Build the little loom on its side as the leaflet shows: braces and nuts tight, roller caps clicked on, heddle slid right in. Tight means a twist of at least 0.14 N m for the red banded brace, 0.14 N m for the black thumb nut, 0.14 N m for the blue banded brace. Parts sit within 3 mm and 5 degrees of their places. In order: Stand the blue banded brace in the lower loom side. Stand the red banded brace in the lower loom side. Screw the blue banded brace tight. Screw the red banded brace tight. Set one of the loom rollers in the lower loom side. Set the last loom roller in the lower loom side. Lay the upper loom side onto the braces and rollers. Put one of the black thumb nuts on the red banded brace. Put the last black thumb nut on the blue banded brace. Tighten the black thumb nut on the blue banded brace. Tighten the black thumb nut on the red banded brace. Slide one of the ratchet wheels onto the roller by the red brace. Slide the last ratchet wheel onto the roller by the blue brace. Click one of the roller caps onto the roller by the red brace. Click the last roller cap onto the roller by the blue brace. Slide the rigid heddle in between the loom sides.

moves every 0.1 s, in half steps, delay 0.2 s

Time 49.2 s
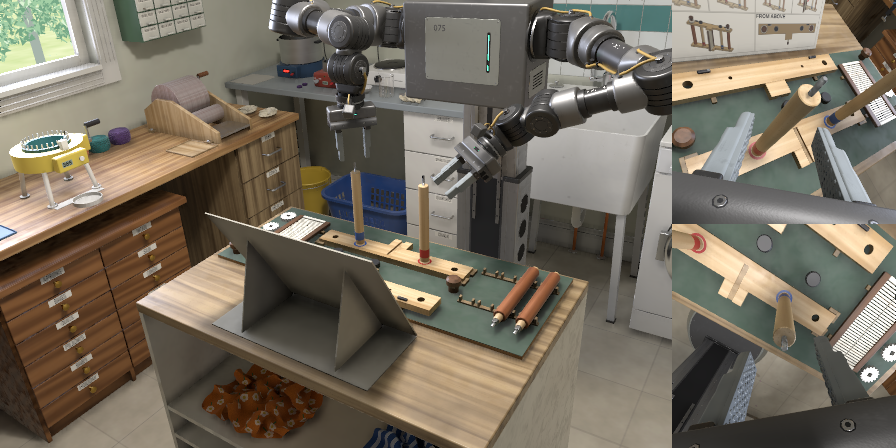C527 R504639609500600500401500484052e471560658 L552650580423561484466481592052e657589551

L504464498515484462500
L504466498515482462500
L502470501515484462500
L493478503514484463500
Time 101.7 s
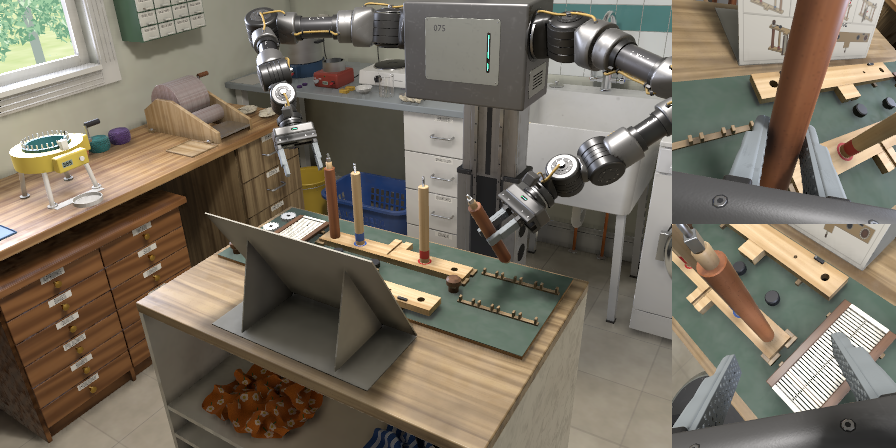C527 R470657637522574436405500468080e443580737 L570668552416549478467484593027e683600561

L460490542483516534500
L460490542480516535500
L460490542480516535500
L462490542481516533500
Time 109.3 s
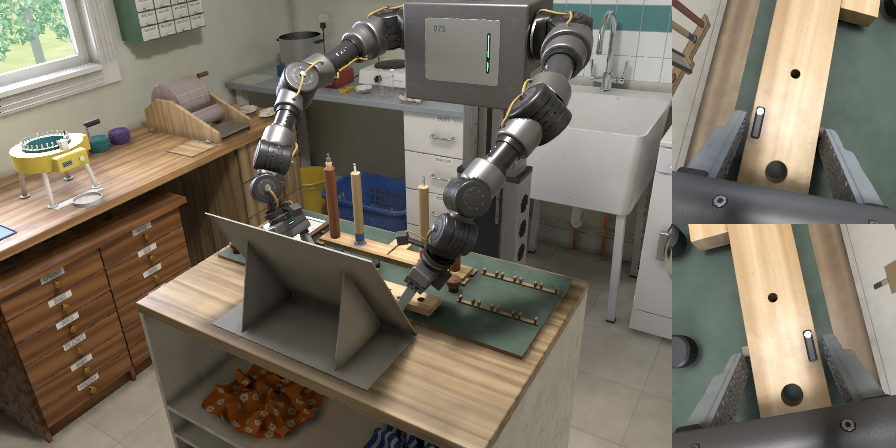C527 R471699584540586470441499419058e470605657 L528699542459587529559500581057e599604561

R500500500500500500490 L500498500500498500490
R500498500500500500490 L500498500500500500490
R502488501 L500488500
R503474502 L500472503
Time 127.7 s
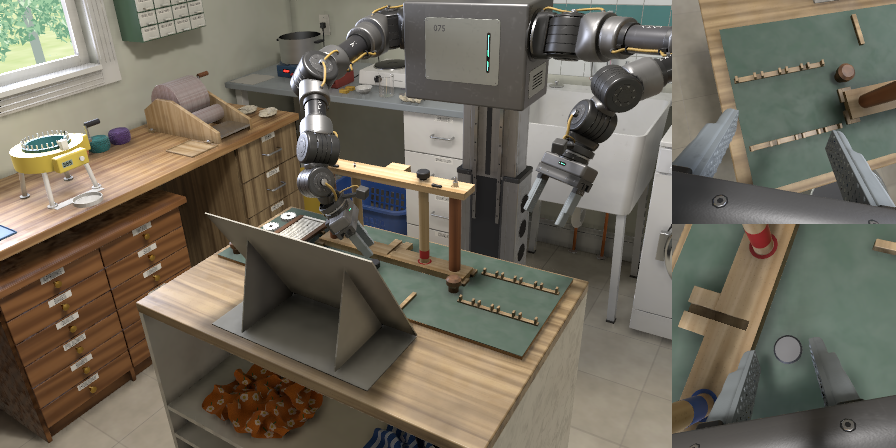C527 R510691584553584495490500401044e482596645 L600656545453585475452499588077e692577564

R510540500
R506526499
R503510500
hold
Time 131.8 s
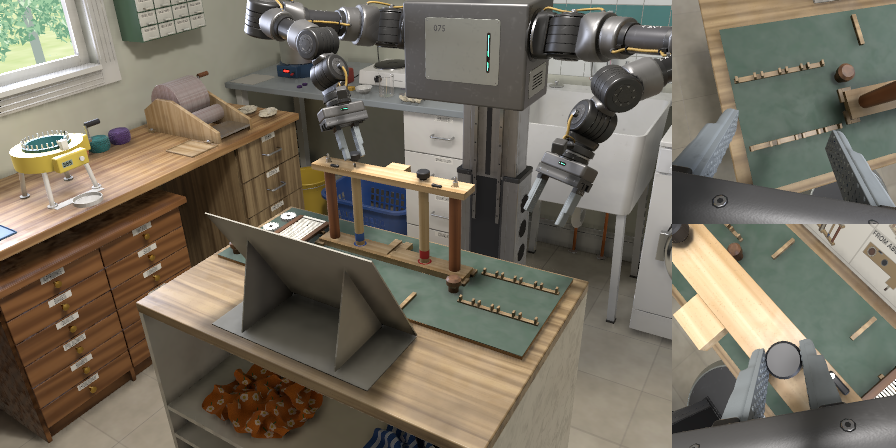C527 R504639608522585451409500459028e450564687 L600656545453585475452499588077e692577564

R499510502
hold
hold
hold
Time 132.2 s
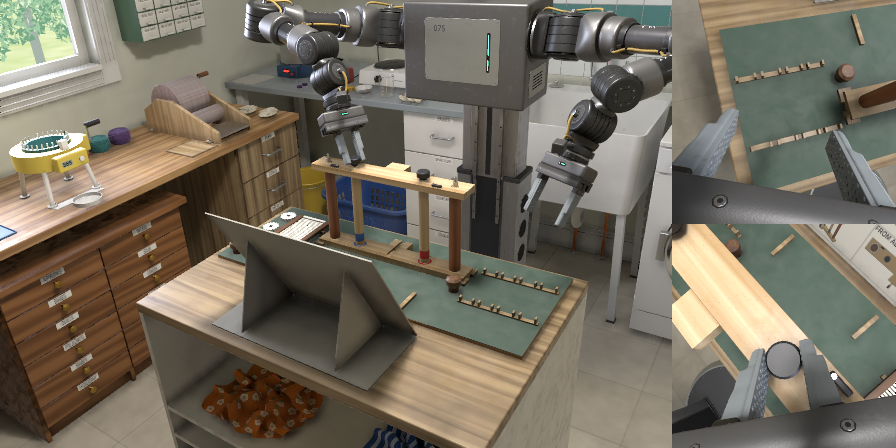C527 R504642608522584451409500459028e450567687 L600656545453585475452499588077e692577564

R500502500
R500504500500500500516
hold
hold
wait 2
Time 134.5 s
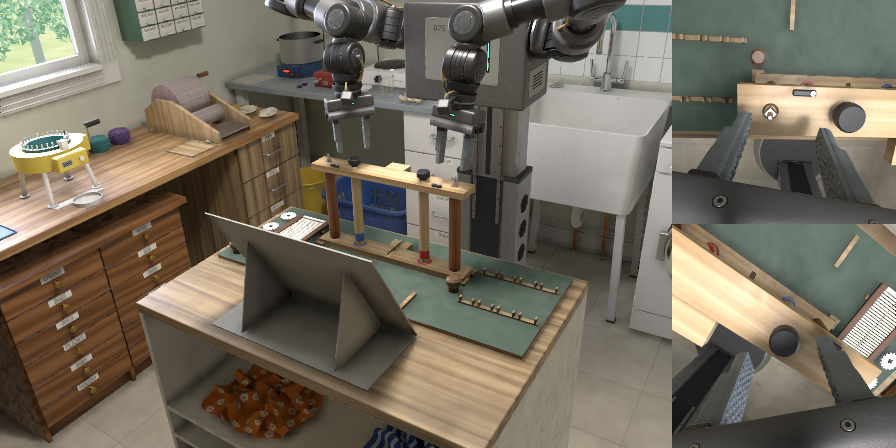C527 R504634609502600495402501482056e470548664 L555633573489599492430497571055e621544561

L456504530507492490500
L479502515504496495500
hold
hold
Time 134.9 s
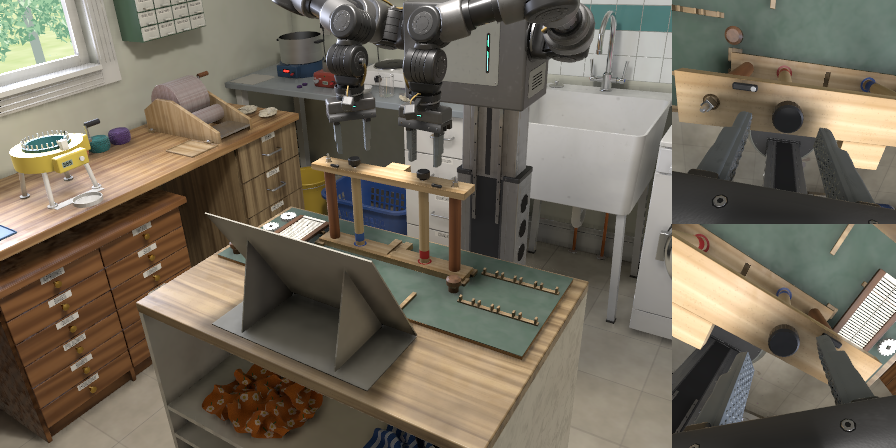C527 R504634609500600500401500485056e475546660 L543634581499600500424499565055e602545567

hold
hold
hold
R497502500
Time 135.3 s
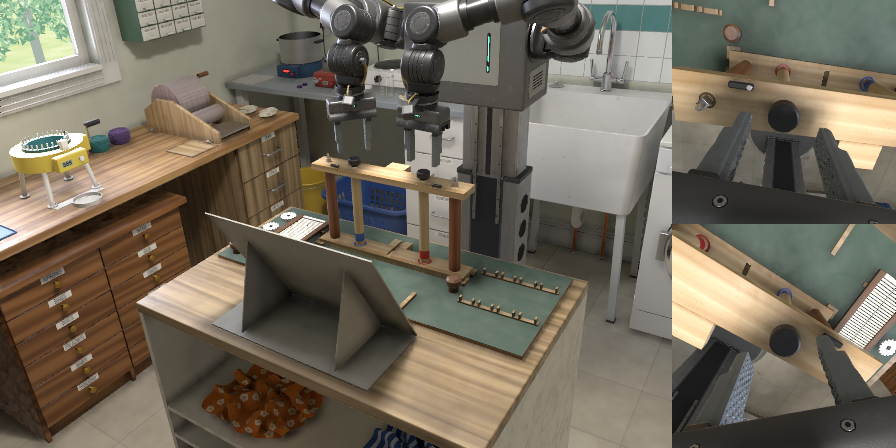C527 R504634609500600500401500484056e475546660 L543634581499600500424499565055e600545568

L500500500
R500500500
hold
hold
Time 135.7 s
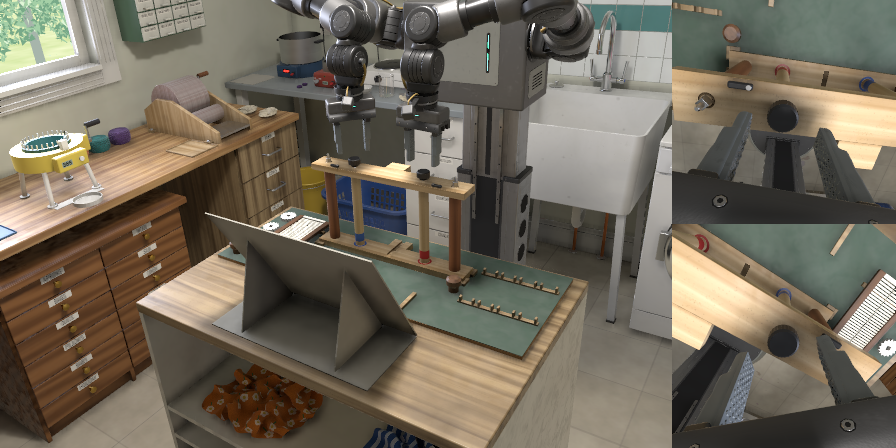C527 R504635609500600500401500484056e475546660 L542634581499600500424499565055e600545568

hold
R499500502500474500500 L500500500500458500500
R500500500500448500500 L500500500500414500500e499510494
R500500500500434500500 L500500500501390498500e499498502
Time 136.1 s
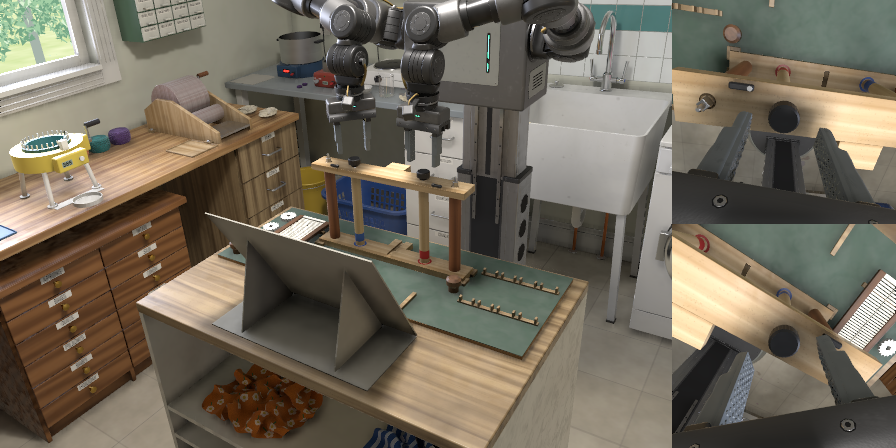C527 R504634609500600500401500483056e475546660 L542634581499600500423499564055e600545568

R500500500500432500500 L500500500503386500500e498496503
R502500501500432500500 L499500502502386501500
R500498503500432500500 L502500501500384500500e502496501
R502500501500432500500 L502500501501386498500
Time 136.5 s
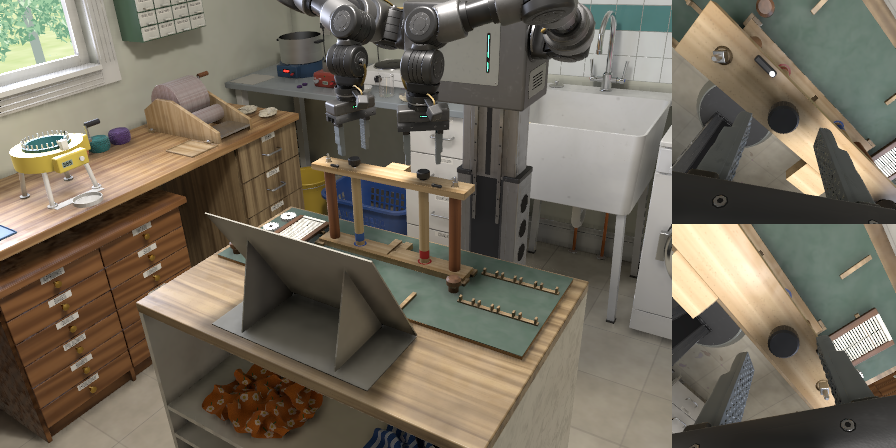C527 R504635609500600500418500443056e476544661 L542634581499600501400499496055e600546568

R500500500500432500500e512482501 L500498500501386498500e500502500
R500500500500432500500 L500500500503386500500e500500500
R501498498500432500500 L500500500502384501500e500494503
R500498500500432500500 L500500500500384500500
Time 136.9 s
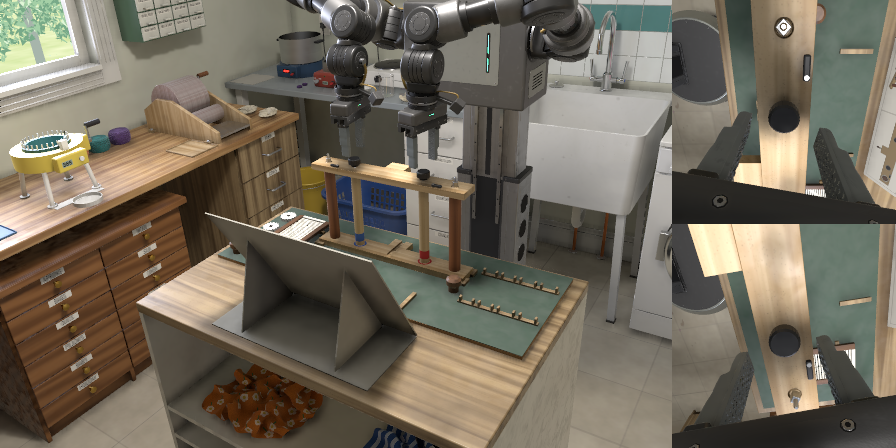C527 R504635609500600500452500412056e478542661 L542634581499600500431500428055e600546567

R499500502500436500500 L502500501500392500500e499498502
R499504502500454500500 L500502500501426498500
R500506500500474500500 L499506502500460500500
R500512500500480500500 L500512500500476500500e500506497
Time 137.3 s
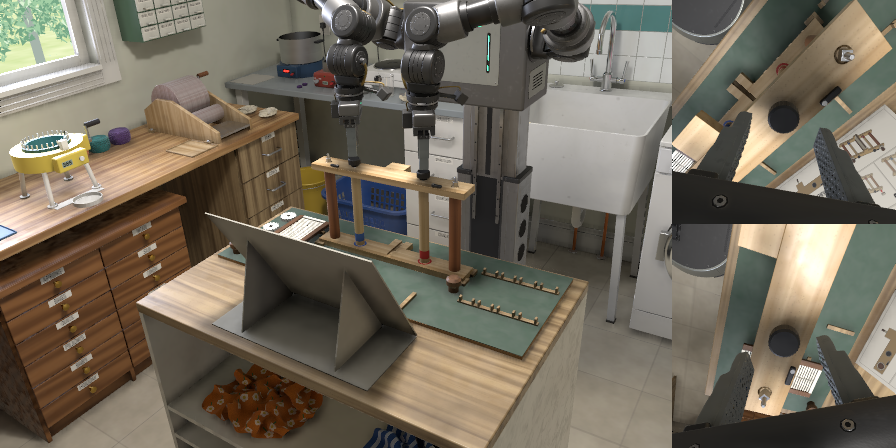C527 R504635609500600500495500400056e480539661 L542634581499600500499500400055e600546567

R501518498500474500500 L500518500500474500500e497510498
R502522501500470500500 L501522498501470498500e492516497
R502522501500468500500 L500524500501468498500
R500522500500468500500 L500522500500468500500
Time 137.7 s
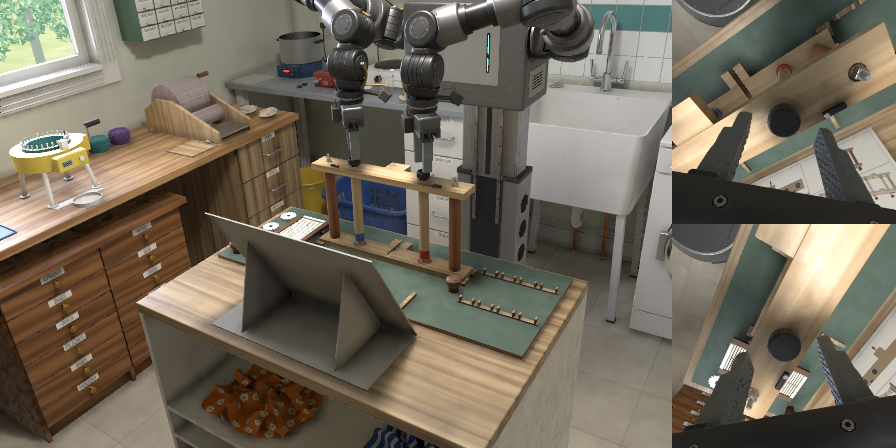C527 R504637609500600500512500401056e480539660 L542637581499600500519500402055e600547568

R500522500500470500500 L500520500500470500500
R500516500500476500500 L500516500500476500500
R500510500500484500500 L500510500500484500500
R500504500
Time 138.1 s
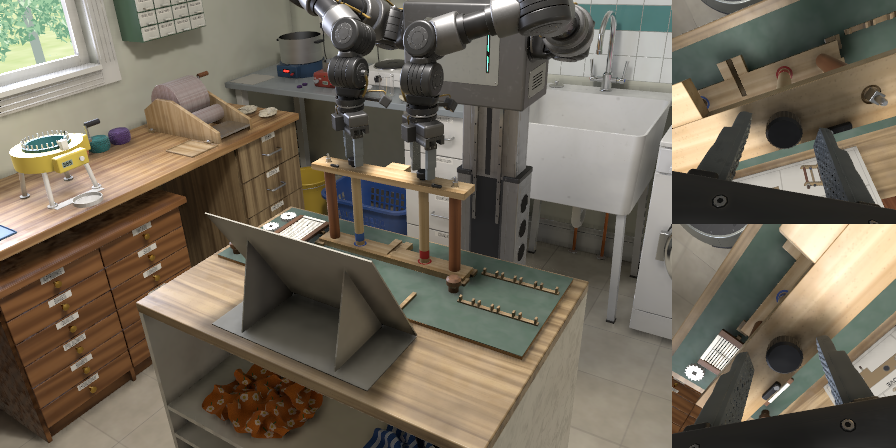C527 R504642609500600500532500405056e480541659 L542641581500600500539500408055e598551566

hold
hold
R500500500500500500460 L500500500500500500460
R500500500500500500460 L500500500500500500460
R500500500500500500460 L500500500500500500460
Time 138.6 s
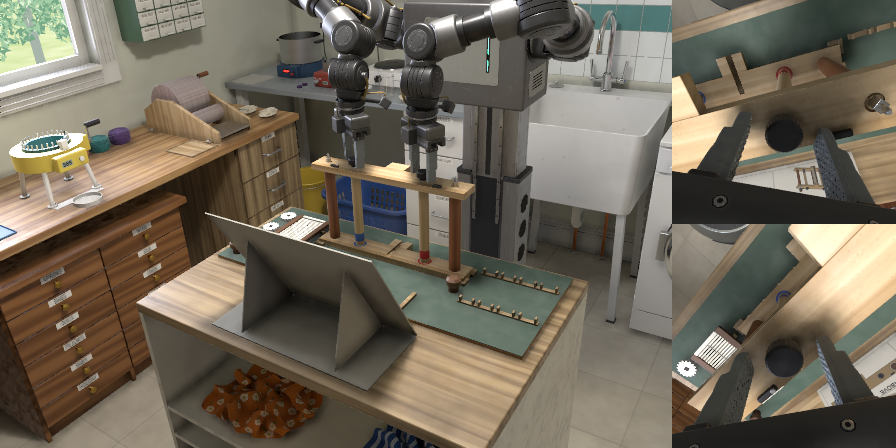C527 R504643609500600500537500407056e480542658 L542642581500600500543500410055e598552566

R500500500500500500460
R500498500500500500471 L502500501500500500460
hold
hold
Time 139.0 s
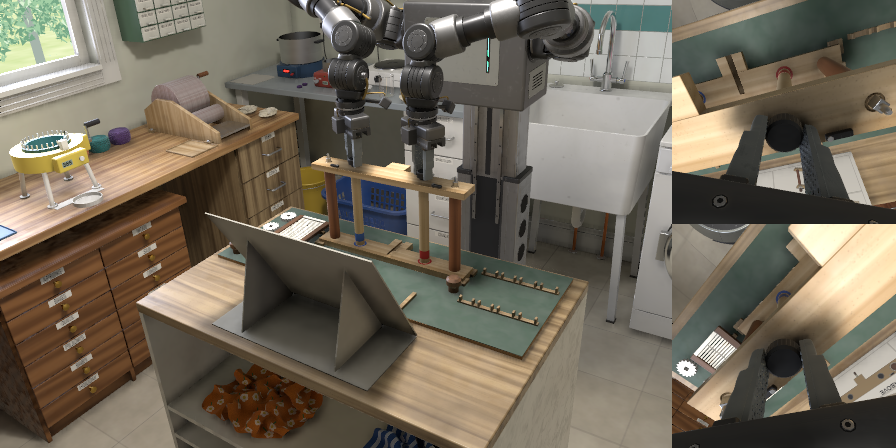C527 R504643609500600500537500407028e480542658 L542642581500600500543500410029e598552566

hold
R502500501500524500500 L500500500500524500500
R502500501500568500500 L500500500500568500500
R500500500500604500500 L500500500500604500500e497478510
R500500500500618500500 L502500501500618500500
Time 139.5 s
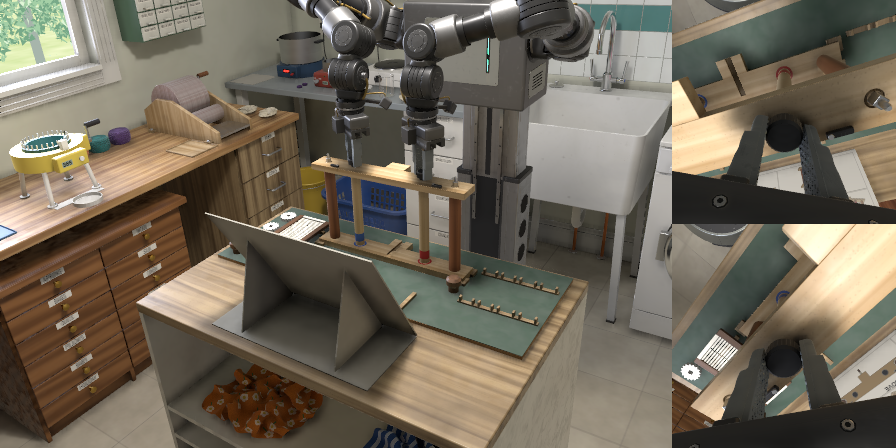C527 R504643609500600500527500404028e480542658 L542642581500600500534500406029e598552566

R500500500500620500500 L502500501500620500500
R502500501499622502500 L500500500500622500500e496478512
R500500500499620502500 L501500498500620500500
R500500500500620500500e493514500 L501500498499620502500
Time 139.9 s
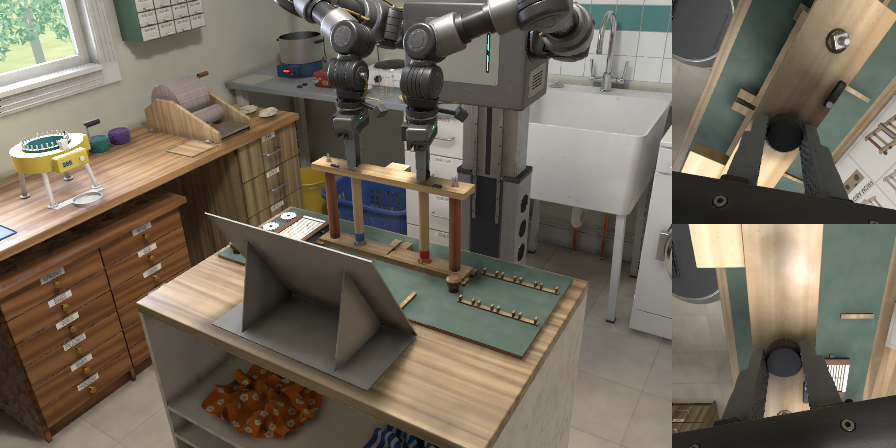C527 R504643609500600500451500413028e477546658 L542642581500600500457500410029e598548568

R500500500500620500500 L501500498499620502500
R500500500499620502500 L501500498500620500500e494476518
R500500500500622500500 L501500498500622500500
R500500500500620500500e498504499 L500500500499620502500
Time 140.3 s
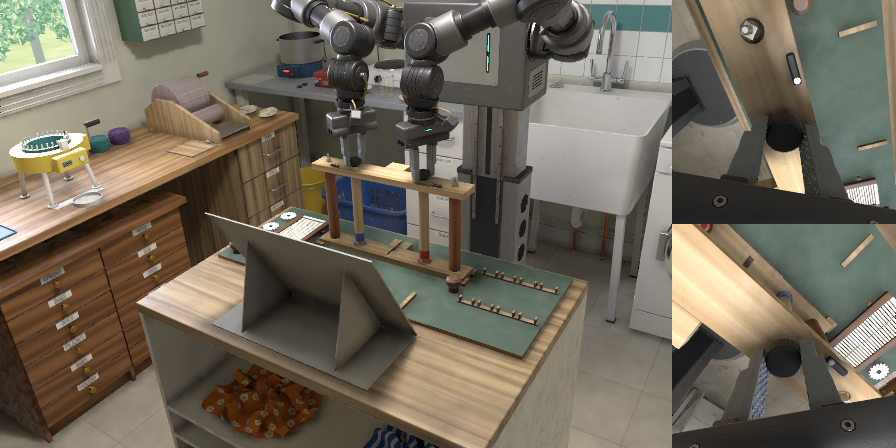C527 R504643609500600500403500476028e475550658 L542642581500600500405500469029e597544570

R500500500500620500500 L500500500499620502500
R502500501500620503500e501502498 L500500500499620502500e496494505
R500500500500620500500e503496500 L498500499500620500500
R500500500500622500500 L498500499500622500500e501502498
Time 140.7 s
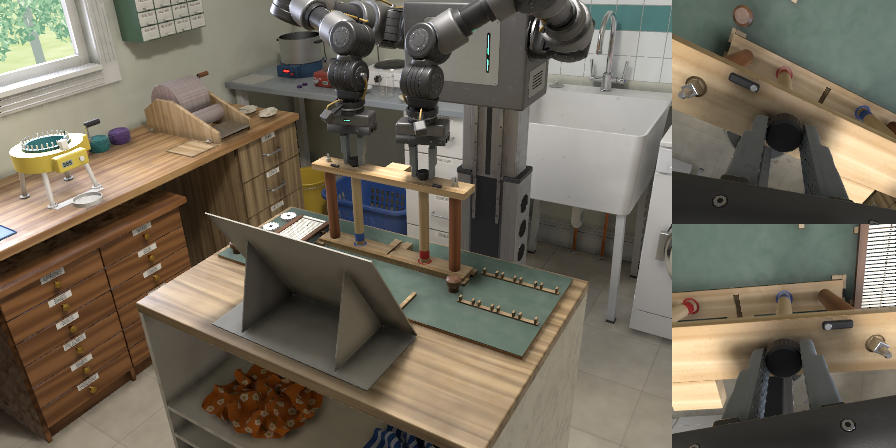C527 R504643609500600500416500554028e474552658 L542642581500600500412500548029e596540573

R502500501500622500500e504496498 L500500500499622502500
R502500501500622500500e504496498 L500500500499620502500e502502497
R500500500500620500500 L500500500500622500500e498504499
R500500500500620500500e501504498 L498500499500620500500
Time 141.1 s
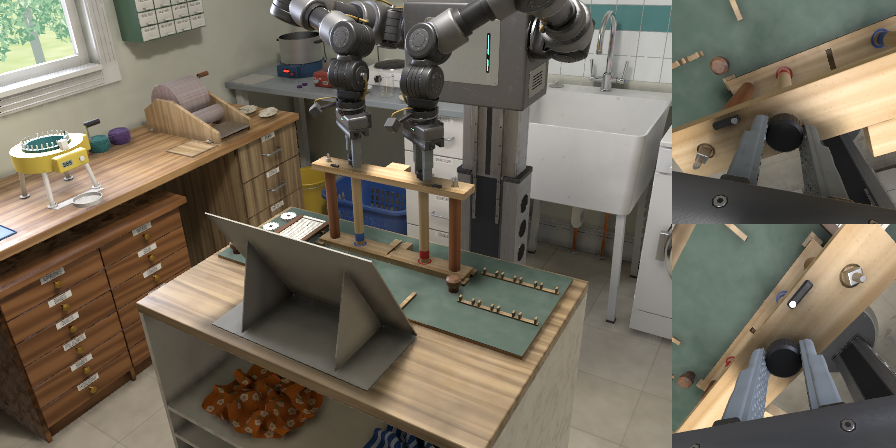C527 R504643609500600500483500599028e474552658 L542643581500600500476500597029e596539574

R500500500500620500500e503498500 L500500500500622500500e501504498
R502500501500622500500 L499502502500622500500
R500500500500620500500e501498498 L500500500500620500500e502504494
R500500500500620500500e500498500 L500502500500620500500
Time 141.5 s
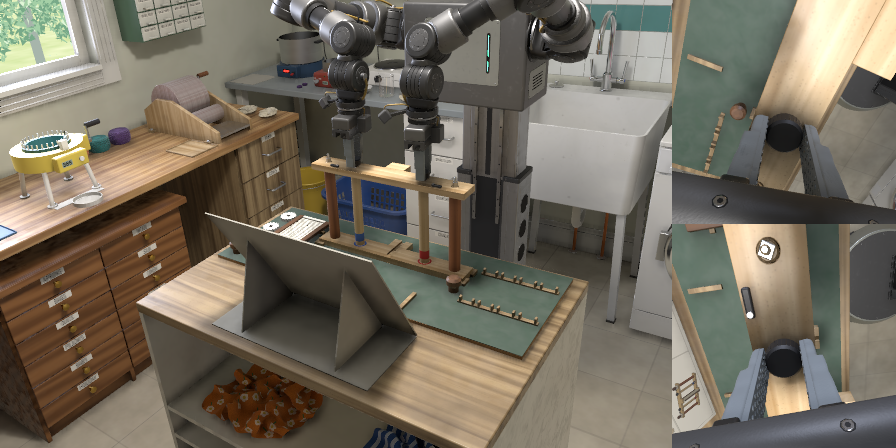C527 R504643609500600500560500580028e474552658 L542643581500600500554500584029e596539574

R500500500500622500500 L500502500500622500500
R502500501500622500500e493516500 L499502502500620500500
R500500500500596500500 L499502502500596500500
R500500500500552500500 L500502500500554500500
